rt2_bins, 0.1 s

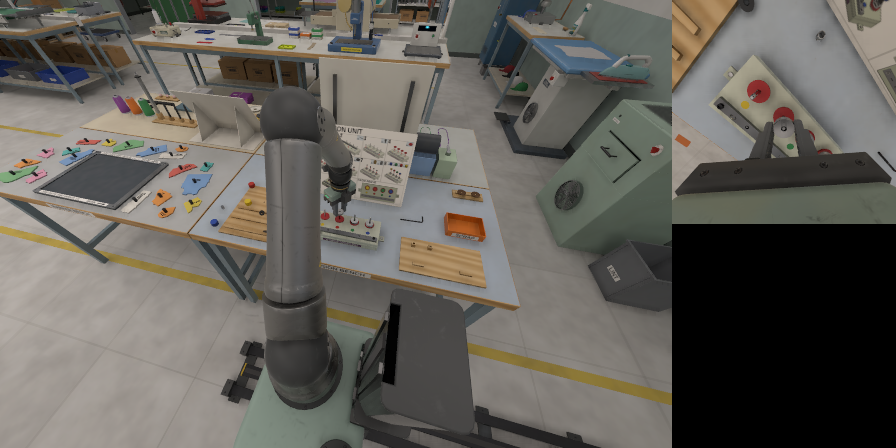R 89 -516 92, 0 0 -100, -60 -80 0, 29. Base. Camera -48 75 736, 16 -62 -77, -97 -25 0

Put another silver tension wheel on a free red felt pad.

0 128 128 126 128 128 128 202 128 128 128
